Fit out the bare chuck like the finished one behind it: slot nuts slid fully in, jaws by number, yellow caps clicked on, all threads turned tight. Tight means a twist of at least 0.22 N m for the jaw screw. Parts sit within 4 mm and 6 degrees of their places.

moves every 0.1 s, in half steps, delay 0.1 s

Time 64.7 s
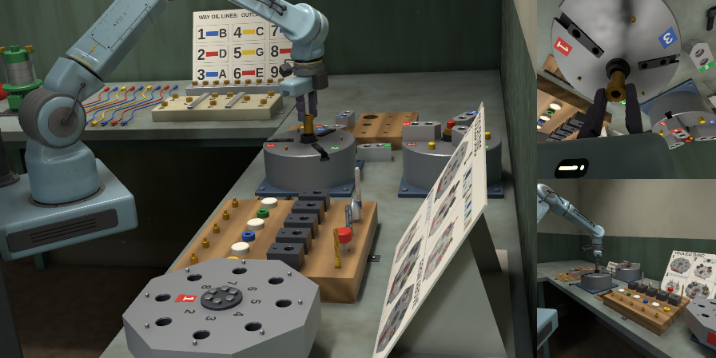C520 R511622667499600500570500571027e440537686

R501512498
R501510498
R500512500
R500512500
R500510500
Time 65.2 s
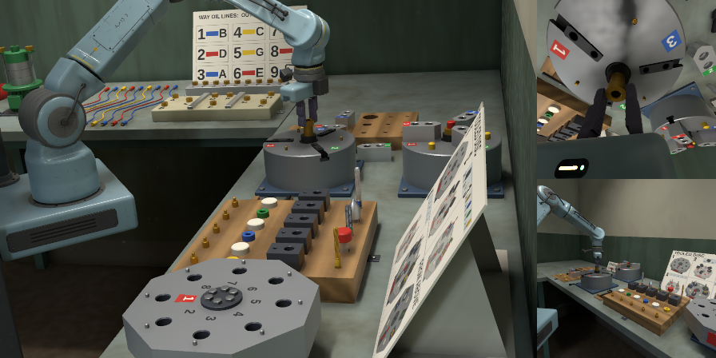C520 R511626667498600500570501571027e441538686

R500510500
R500512500
R500512500
R500510500
R500508500
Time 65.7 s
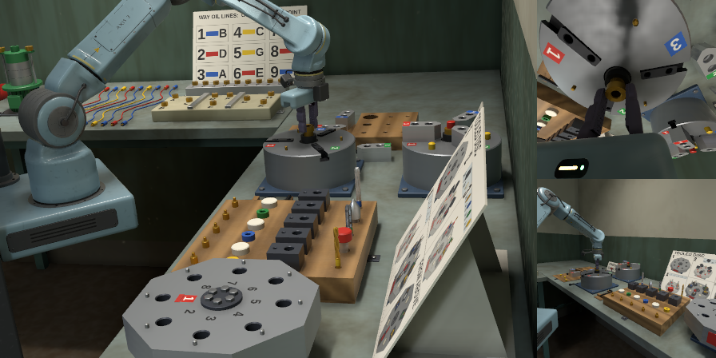C520 R511628667498600500570501571027e442540687

R500510500
R500508500
R500506500
R500504500
hold
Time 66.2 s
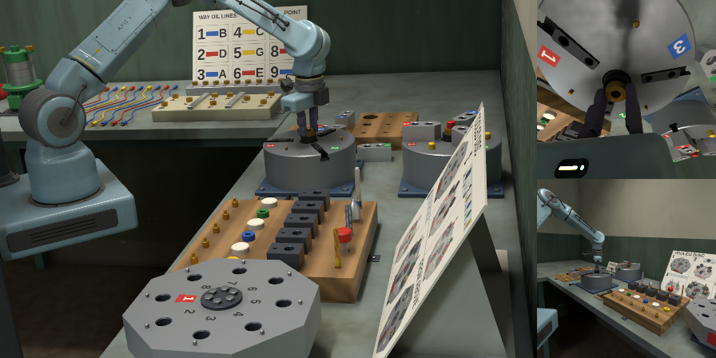C520 R511631667498600500570501571027e443541687

hold
R500500500
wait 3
R500500500500500500510
R500500500500500500509
hold
hold
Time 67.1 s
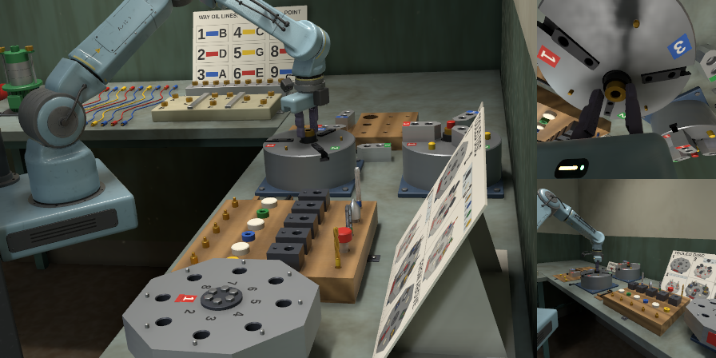C520 R511631667498600500570501571037e443541687

hold
hold
R502488501
R505474503501498498500
R515464505502486496500
R529464510498470495493
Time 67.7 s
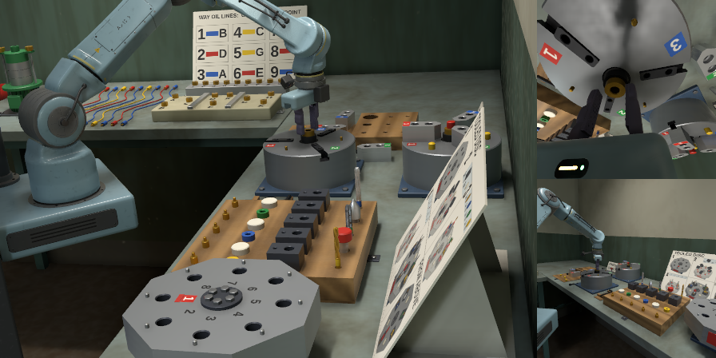C520 R512628667499600501570500572036e442539686

R541478512496446491500
R547496513493428487500
R551506510490416484500
R548510511488408483500
R547512510484404483500
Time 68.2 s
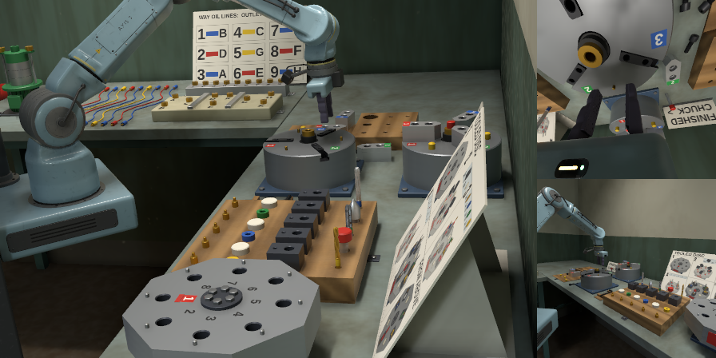C520 R523624670508600498522500598036e444539681

R547512510479404485500
R546512512476406486500
R546514512474406485500e516514490
R547512510470406485500
R547512510466408487500
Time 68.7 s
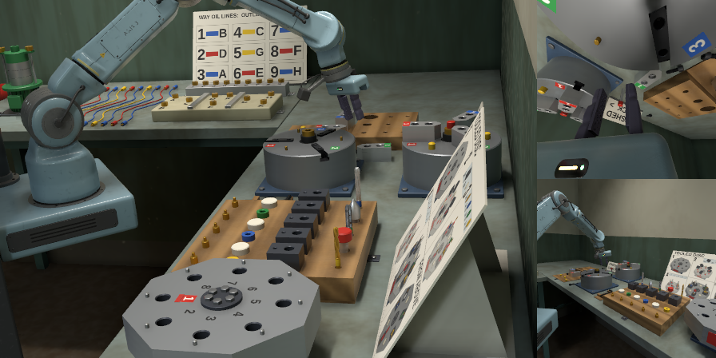C520 R535627673525597494439521576029e449541676

R547512510463412488500
R547514510461412489500
R546512512458412490500
R545512509455416491500
R545512509453416492500
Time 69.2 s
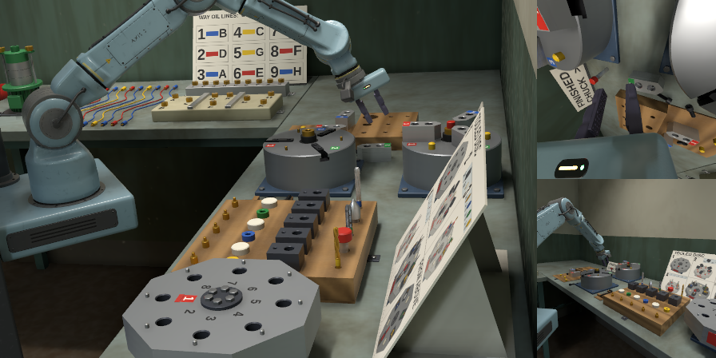C520 R548630676542590489409541494029e454547673

R546512512450418493500
R547510510445420493500
R548510511445424495500
R552510513448432496500
R555512512457446496500
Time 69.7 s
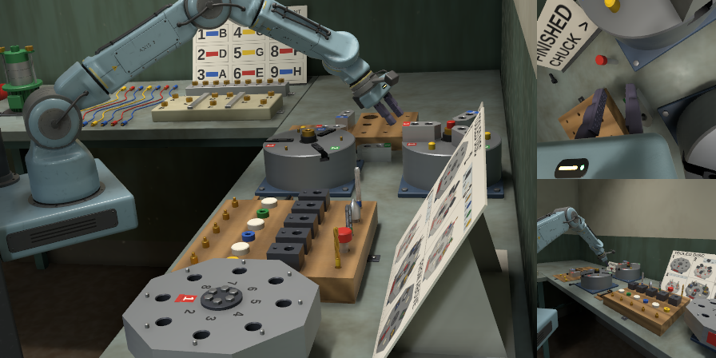C520 R563634679558580485454517413029e461559673

R546510512472466497500
R535506506486484497500
R516502504
R505500503500498500500
hold
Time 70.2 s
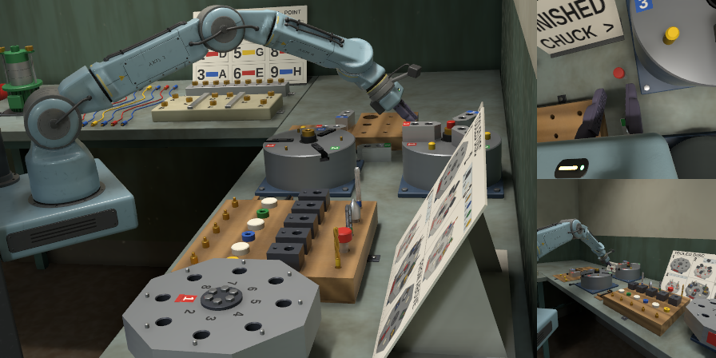C520 R572636681562577484475500403029e465568672

hold
hold
hold
hold
R505508498
R511518496
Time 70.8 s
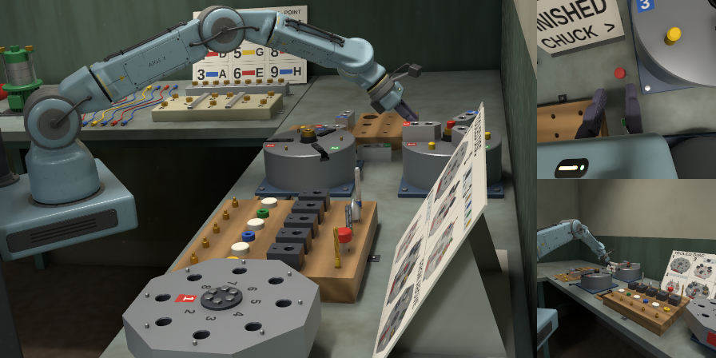C520 R572636681562577485475501403029e465569672

R519530494499502502500
R526534493
R523530494
R516520495498500499491
R507508499
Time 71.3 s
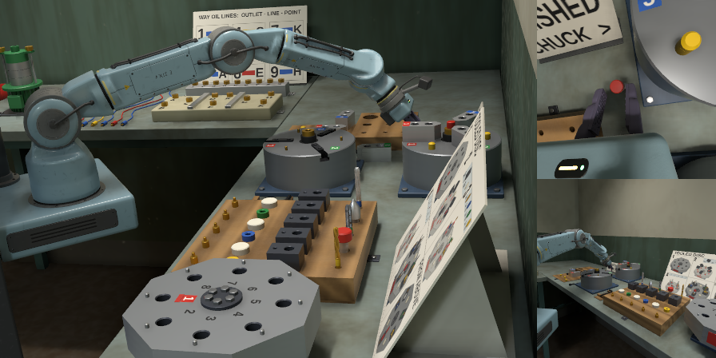C520 R577643679561577484474500403029e469579670

R503504504
hold
hold
R500500500500500500480
hold
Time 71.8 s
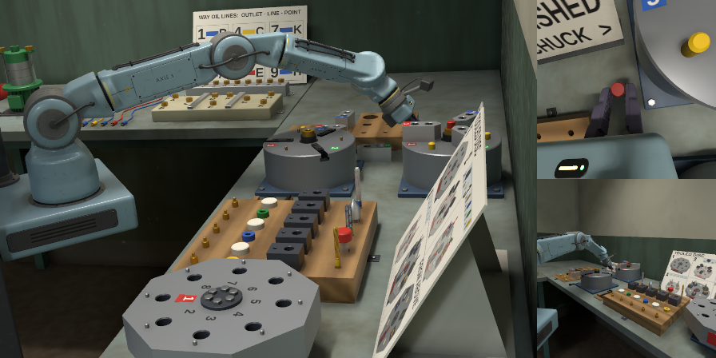C520 R578644680562577483475499403018e470583671

hold
hold
hold
hold
R500488500
R496472498502502501500
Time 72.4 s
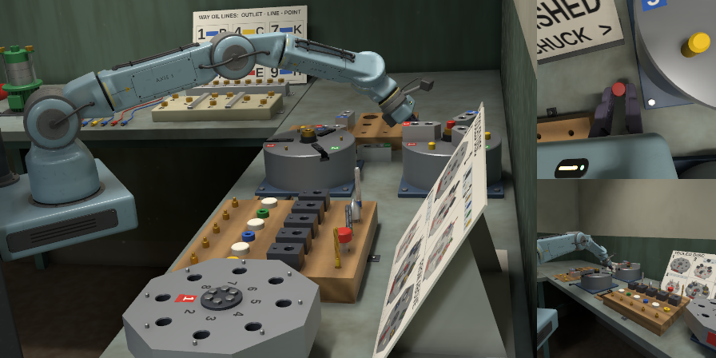C520 R578644680562577483475499403017e470582671

R478450496504510502500
R455440491504520504500
R427436486508542511500
R404442477512564517500
R389446476510576516500e452426543
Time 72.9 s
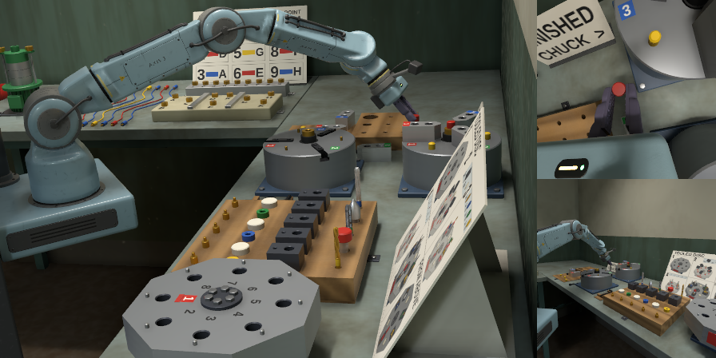C520 R569631678555580476458502409017e464566673

R387452475506582514500e453444546
R383452475502586510500
R385450476495586506500
R384448478489584504500
R384450478486582502500
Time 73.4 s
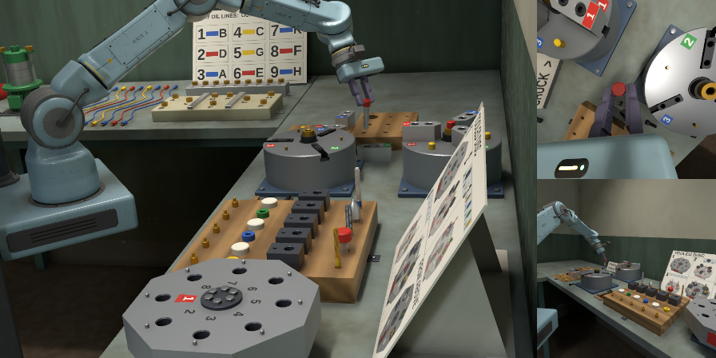C520 R535616670515585449405499470017e449547686

R391456477482572500500
R402466482480560499500
R420486487485540499500
R445504490491520500500
R470520494497508501500
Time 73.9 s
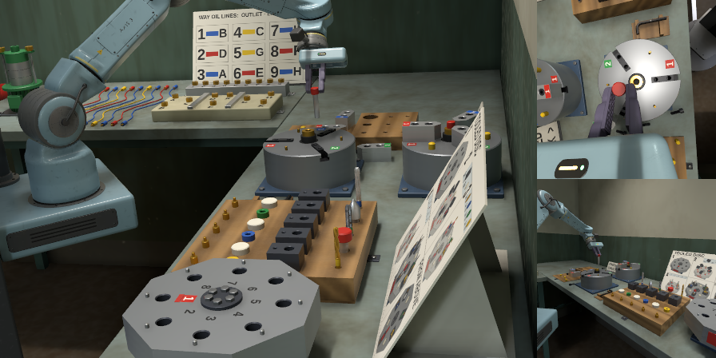C520 R510607666486577438402500521017e440541691

R487524498500504500500
R498516499
hold
hold
hold
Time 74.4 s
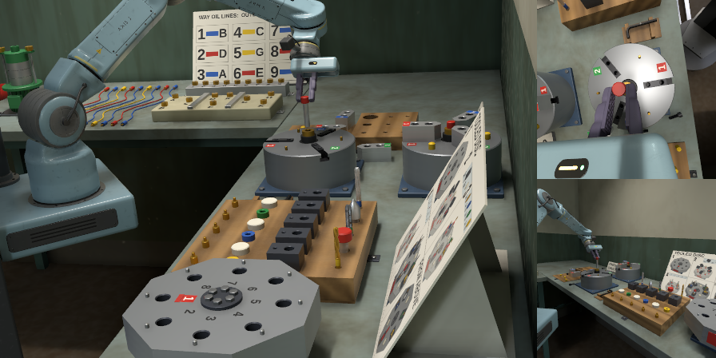C520 R506611665484577438403500526017e439540692

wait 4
R501502503499498502500
R501504503498498504500
R501508503498498504500
R502510501
R502510501
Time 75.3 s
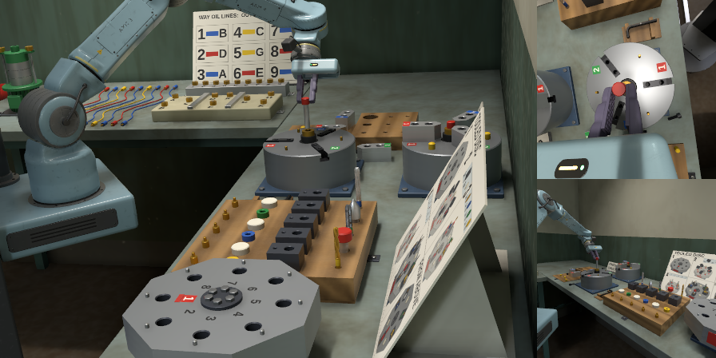C520 R507613666483576437403498524017e440542692

R500510500
R500510500
R500510500
R500510500
R500510500
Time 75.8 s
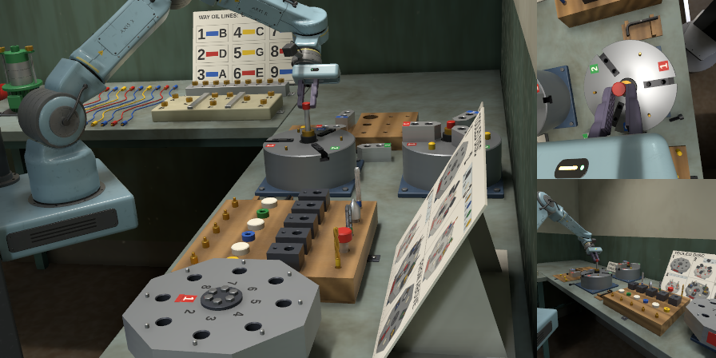C520 R507615666483576437403498524017e441543693

R500512500
R499512502
R499510502
R500510500
R500510500
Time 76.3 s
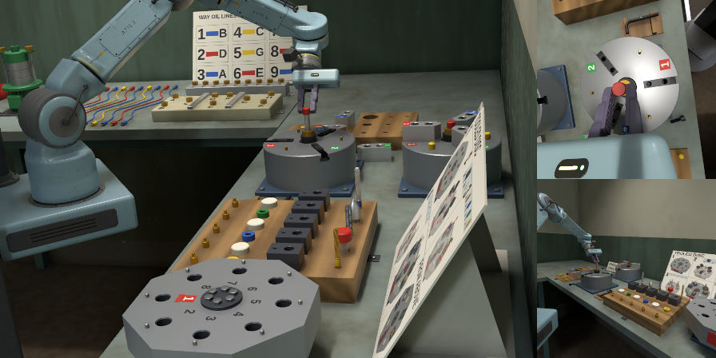C520 R507618666483576437403498524017e441544693

R500510500
R500510500
R500510500
R500510500
R500510500
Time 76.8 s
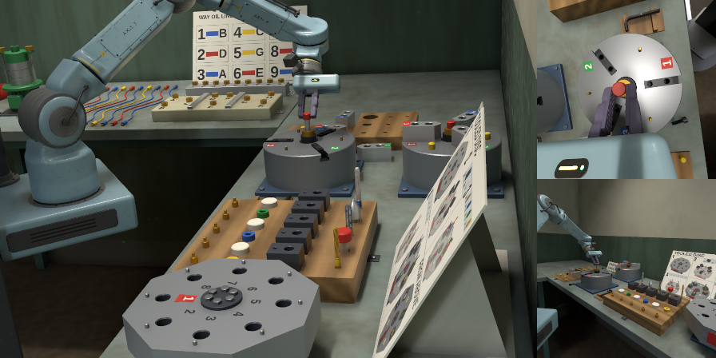C520 R507621666483576437403498524017e442545694

R500510500
R500510500
R500510500
R500510500
R500510500
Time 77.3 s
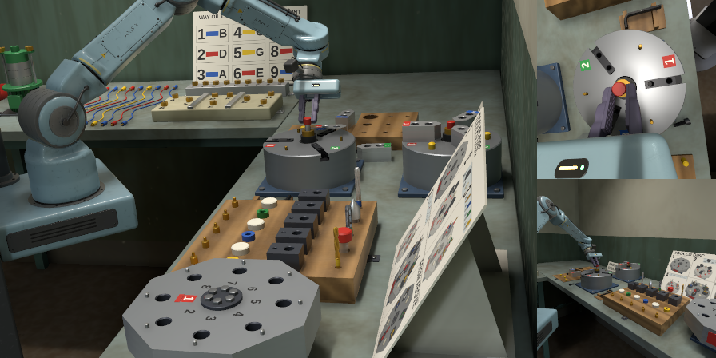C520 R507624666483576437403498524017e443547694

R500510500
R500510500
R500508500
R500506500
hold
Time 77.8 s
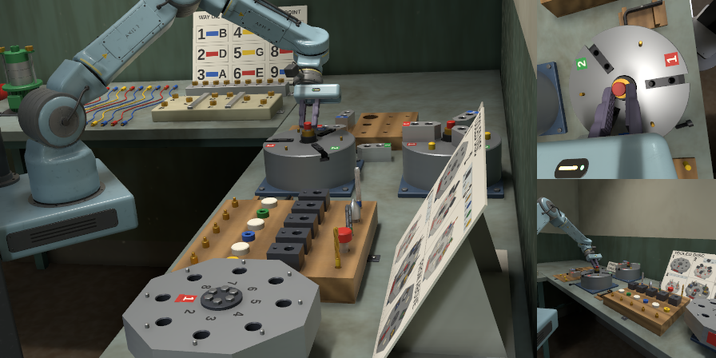C520 R507627666483576437403498524017e444548694

hold
hold
R500500500500500500510
R500500500500500500509
hold
hold
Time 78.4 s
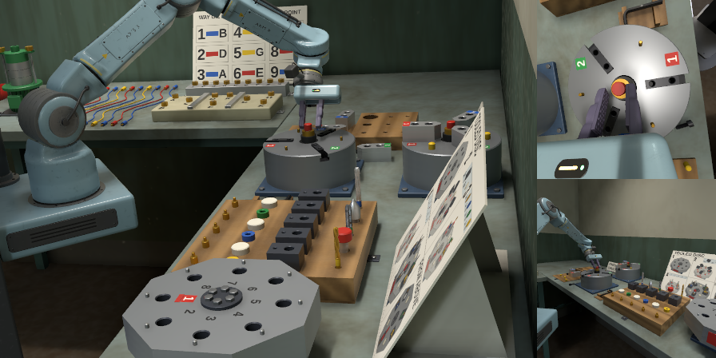C520 R507627666483576437403498524026e444548694

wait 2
R500488504
R499476511
R502466523501502498500
R506464537502506496500e489500513
R513482558507518486500
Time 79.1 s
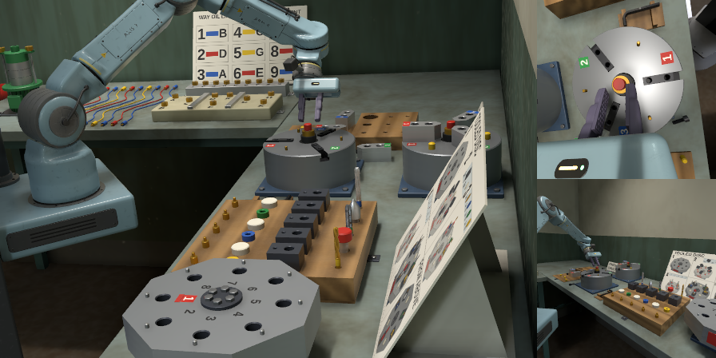C520 R507622668483576437403499525026e442547694

R519504579511532474520
R524526595517548462500
R529540608521564453500
R530544609525572454500
R530546609528576458500
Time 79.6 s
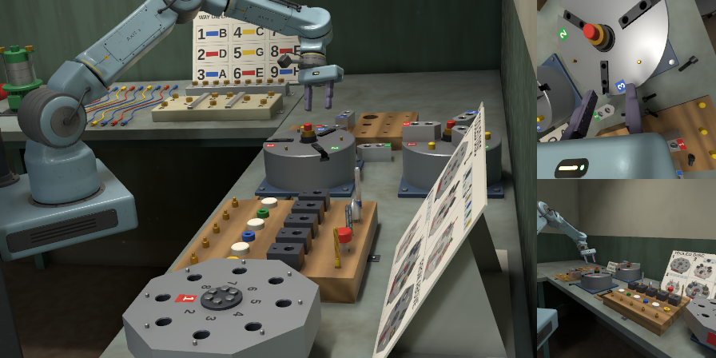C520 R513624691486587453421519558046e443554700

R529544608528578462500
R531546612530582466500
R531546612533582474500
R530542609533578479500
R528536597525560486500
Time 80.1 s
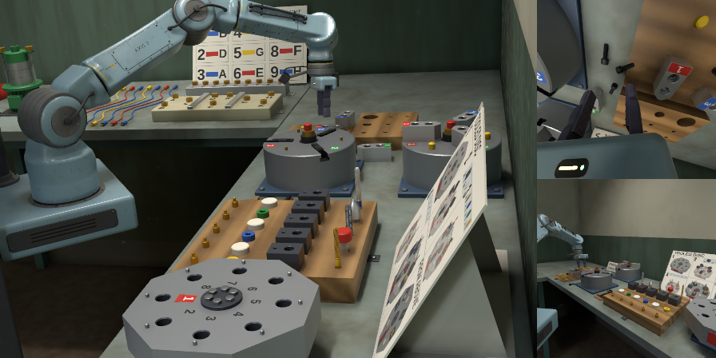C520 R521637721495599485490514598046e447568705

R522528581517538493500
R518520558511520496500
R511512532
R506504514
R503502504500502500500
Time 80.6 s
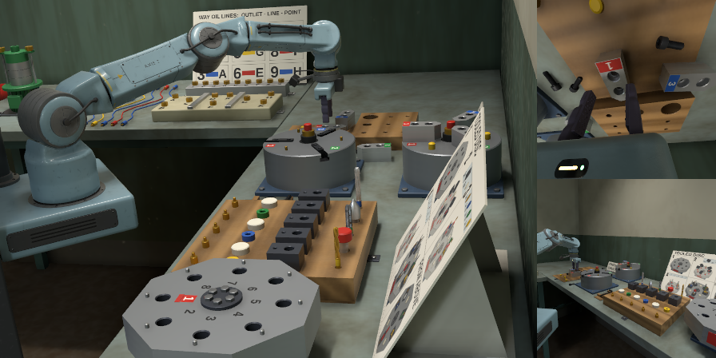C520 R526644740500600500523500597046e453584705

hold
hold
hold
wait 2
R504508497500498500500
R504520496
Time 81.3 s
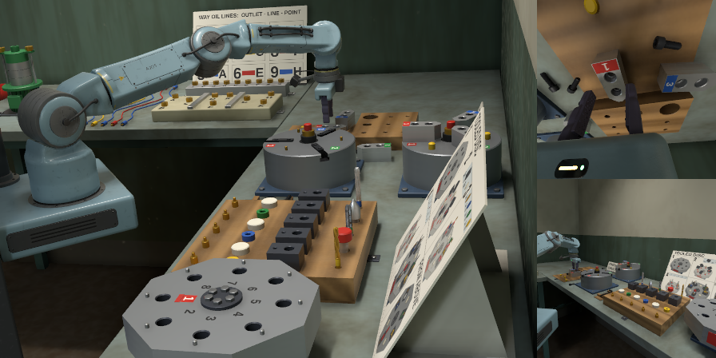C520 R526644740500600500524500597046e454586704

R502534496
R501540498
R500536500
R501526498500500500491
R499512497
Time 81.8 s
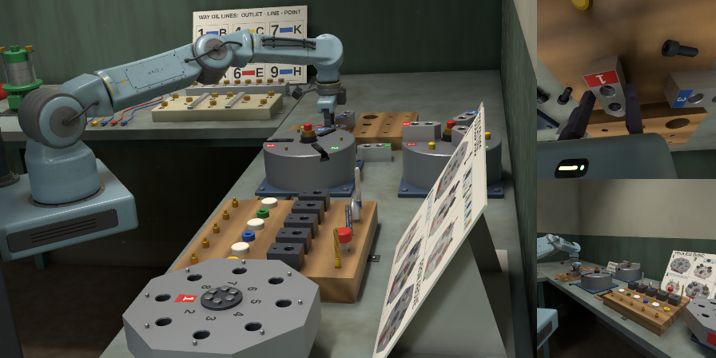C520 R527653740499600500523500597046e454590704

hold
hold
hold
R500500500500500500463
hold
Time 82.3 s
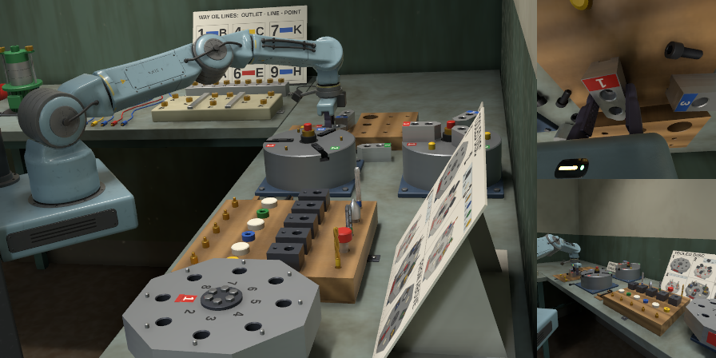C520 R527654739500600500523500597035e454590705

hold
hold
hold
hold
R500486500
R498470495
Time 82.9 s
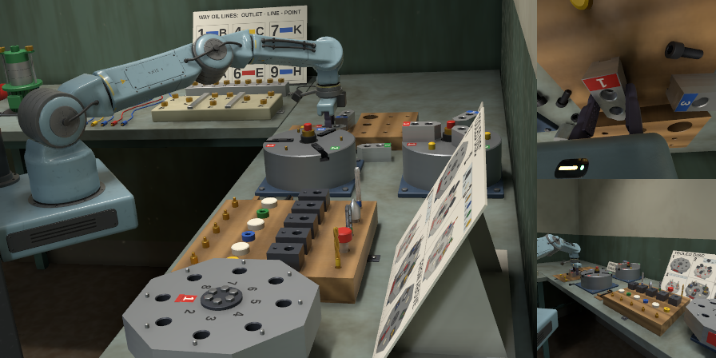C520 R527654739500600500523500597035e454590705

R492444480
R482426464e468410515
R474426449
R468438435
R465448427
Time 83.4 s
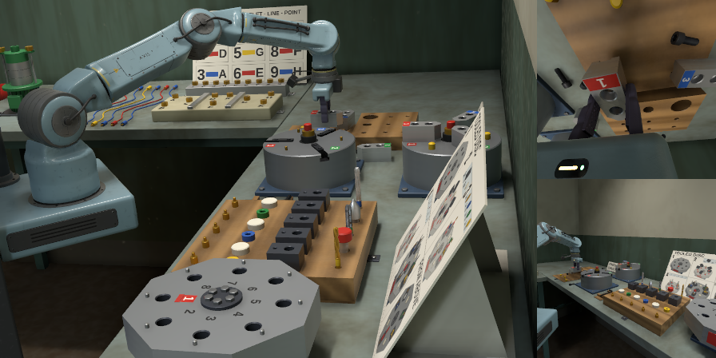C520 R524640732500600500523500597035e448572707

R459452412
R452454400499502502500
R449460392
R451466393e465426467
R448468389
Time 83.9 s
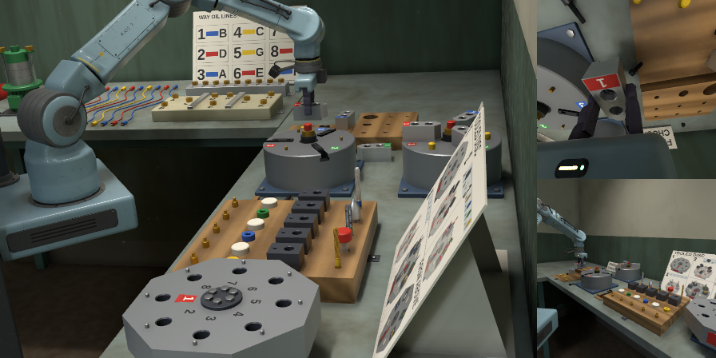C520 R512629708499600501524499597035e437546701

R449470392
R451472393
R457478407
R466496425
R478512451
